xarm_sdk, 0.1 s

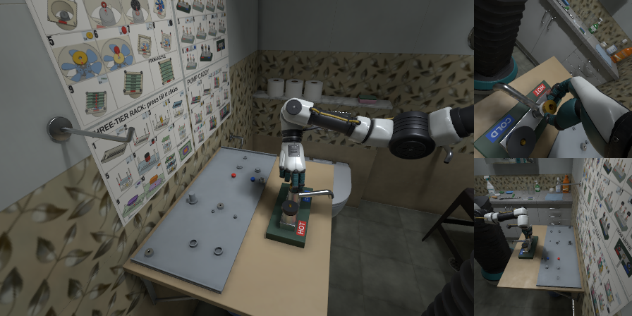R 489 -371 136, 0 0 -100, -1 100 0, 25, tips 15 26 124, 24 66 125, 7 66 125, -10 43 56, -22 42 51. Base. Camera 603 241 638, 10 -83 -55, -100 -9 -3
arm.set_servo_cartesian([489.2, -370.6, 135.9, 179.9, -0.2, -179.2])
arm.set_gripper_position(225)
arm.move_thumb(15.1, 25.6, 124.3)
arm.move_index(24.1, 65.8, 125.4)
arm.move_middle(6.7, 66.2, 124.8)
arm.move_ring(-9.8, 42.8, 55.6)
arm.move_little(-21.7, 41.6, 51.2)
base.move(0.0, 0.0, 0.0)

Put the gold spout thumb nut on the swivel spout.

arm.set_servo_cartesian([489.8, -371.1, 134.0, 179.9, -0.1, -179.2])
arm.set_gripper_position(92)
arm.move_thumb(15.9, 36.9, 121.2)
arm.move_index(22.9, 59.2, 123.6)
arm.move_middle(6.6, 61.3, 123.0)
arm.move_ring(-9.9, 43.0, 55.1)
arm.move_little(-21.1, 40.8, 52.1)
